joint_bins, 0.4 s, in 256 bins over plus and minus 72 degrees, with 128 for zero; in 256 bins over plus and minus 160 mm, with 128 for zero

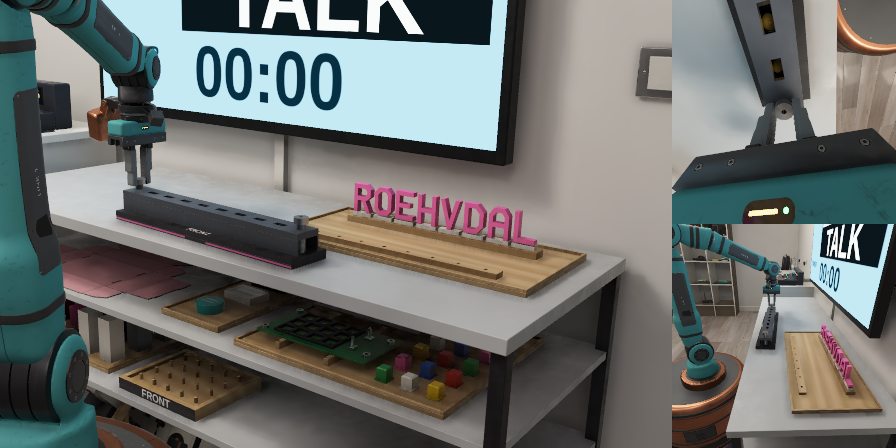R joints -60 -8 120 0 67 -59, 307 421 82, 0 0 -100, -88 -48 0, 23. Base. Camera 14 -1197 416, 40 88 -25, 91 -41 3

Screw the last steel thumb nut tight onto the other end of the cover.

128 128 128 128 128 207 0 128 128 128
